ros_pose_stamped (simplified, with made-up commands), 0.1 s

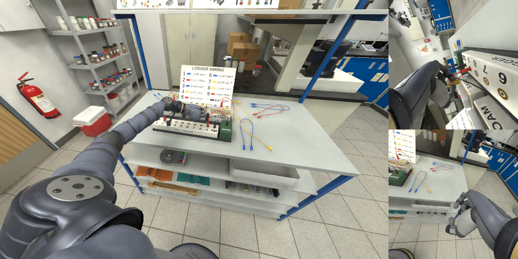R 499 -300 300, 0 35 -94, 100 0 0, 15, tips 17 26 106, 17 68 108, 6 44 74, -9 40 66, -22 39 60. L 681 320 121, 86 -17 -48, 20 98 0, 0, tips 16 -36 106, 19 -55 108, 7 -45 62, -10 -43 56, -22 -42 51. Base. Head 31 42. Camera 122 43 570, 64 38 -67, 52 -86 0
right_pose: {position: {x: 0.4992, y: -0.2999, z: 0.3000}, orientation: {x: -0.695, y: -0.697, z: -0.123, w: 0.125}}
right_gripper: {position: 0.0148}
right_thumb: {thumb_x: 0.0175, thumb_y: 0.0261, thumb_z: 0.1065}
right_index: {index_x: 0.0172, index_y: 0.0681, index_z: 0.1076}
right_middle: {middle_x: 0.0064, middle_y: 0.0436, middle_z: 0.0744}
right_ring: {ring_x: -0.0095, ring_y: 0.0398, ring_z: 0.0657}
right_little: {little_x: -0.0215, little_y: 0.0392, little_z: 0.0598}
left_pose: {position: {x: 0.6811, y: 0.3198, z: 0.1208}, orientation: {x: 0.086, y: 0.855, z: -0.050, w: 0.509}}
left_gripper: {position: 0.0000}
left_thumb: {thumb_x: 0.0157, thumb_y: -0.0355, thumb_z: 0.1056}
left_index: {index_x: 0.0186, index_y: -0.0549, index_z: 0.1085}
left_middle: {middle_x: 0.0067, middle_y: -0.0452, middle_z: 0.0624}
left_ring: {ring_x: -0.0100, ring_y: -0.0430, ring_z: 0.0561}
left_little: {little_x: -0.0219, little_y: -0.0420, little_z: 0.0508}
base: {forward: 0.0000, left: 0.0000, turn_left: 0.000}
head: {pan: 0.542, tilt: 0.734}

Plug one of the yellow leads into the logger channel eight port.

right_pose: {position: {x: 0.4993, y: -0.3000, z: 0.2999}, orientation: {x: -0.695, y: -0.697, z: -0.123, w: 0.125}}
right_gripper: {position: 0.0152}
right_thumb: {thumb_x: 0.0174, thumb_y: 0.0262, thumb_z: 0.1065}
right_index: {index_x: 0.0175, index_y: 0.0677, index_z: 0.1075}
right_middle: {middle_x: 0.0067, middle_y: 0.0437, middle_z: 0.0742}
right_ring: {ring_x: -0.0095, ring_y: 0.0405, ring_z: 0.0654}
right_little: {little_x: -0.0214, little_y: 0.0393, little_z: 0.0599}
left_pose: {position: {x: 0.6820, y: 0.3189, z: 0.1172}, orientation: {x: 0.078, y: 0.846, z: -0.055, w: 0.524}}
left_thumb: {thumb_x: 0.0199, thumb_y: -0.0536, thumb_z: 0.0954}
left_index: {index_x: 0.0231, index_y: -0.0370, index_z: 0.0961}
left_middle: {middle_x: 0.0067, middle_y: -0.0453, middle_z: 0.0624}
left_ring: {ring_x: -0.0103, ring_y: -0.0424, ring_z: 0.0560}
left_little: {little_x: -0.0213, little_y: -0.0416, little_z: 0.0510}
